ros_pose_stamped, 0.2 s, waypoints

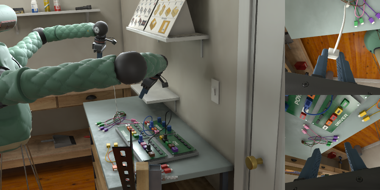R 754 17 274, -27 47 -84, -69 -70 -17, 49. L 607 437 400, -8 24 -97, -47 -87 -18, 19. Base. Camera 262 -1561 745, 28 92 -28, 95 -31 -5
right_pose: {position: {x: 0.7543, y: 0.0175, z: 0.2737}, orientation: {x: -0.896, y: 0.340, z: 0.221, w: 0.181}}
right_gripper: {position: 0.0488}
left_pose: {position: {x: 0.6071, y: 0.4370, z: 0.4000}, orientation: {x: -0.964, y: 0.233, z: 0.070, w: 0.109}}
left_gripper: {position: 0.0188}
base: {forward: 0.0000, left: 0.0000, turn_left: 0.000}

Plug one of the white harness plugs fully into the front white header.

right_pose: {position: {x: 0.7546, y: 0.0175, z: 0.2736}, orientation: {x: -0.896, y: 0.340, z: 0.222, w: 0.180}}
left_pose: {position: {x: 0.6084, y: 0.4289, z: 0.4205}, orientation: {x: -0.966, y: 0.232, z: 0.053, w: 0.106}}
left_gripper: {position: 0.0000}
base: {forward: -0.0001, left: -0.0002, turn_left: 0.000}
